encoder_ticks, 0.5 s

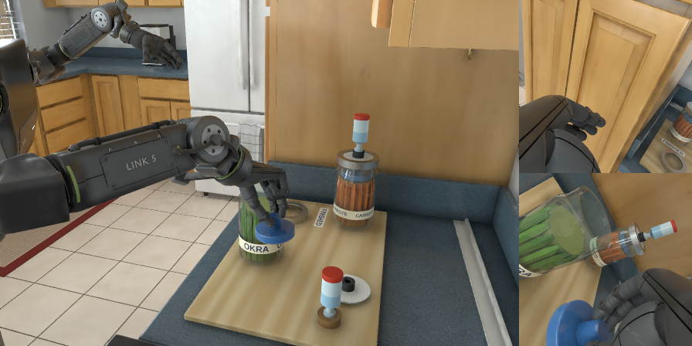R joints 54 80 -56 111 70 -45 -14, 538 -361 173, 34 -25 -91, 74 66 10, 16, tips 13 26 105, 20 56 106, 5 55 105, -8 34 49, -18 34 44. L joints 9 81 20 131 92 -63 85, 435 248 360, 19 -78 -60, -94 -33 13, 81, tips 13 10 103, 18 -89 104, 3 -89 105, -11 -90 102, -24 -88 86. Torso joints 813. Base. Camera 322 -952 509, 29 88 -38, 95 -31 0
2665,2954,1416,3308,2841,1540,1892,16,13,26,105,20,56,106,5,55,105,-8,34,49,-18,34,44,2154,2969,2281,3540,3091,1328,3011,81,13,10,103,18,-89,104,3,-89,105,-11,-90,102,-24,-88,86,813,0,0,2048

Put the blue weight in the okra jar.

2796,2795,1441,3361,2759,1307,2039,2,13,37,102,19,49,104,5,50,104,-8,35,48,-18,34,44,2153,2966,2282,3541,3089,1326,3010,81,13,10,103,18,-89,104,3,-89,105,-11,-90,102,-24,-88,86,814,0,0,2048
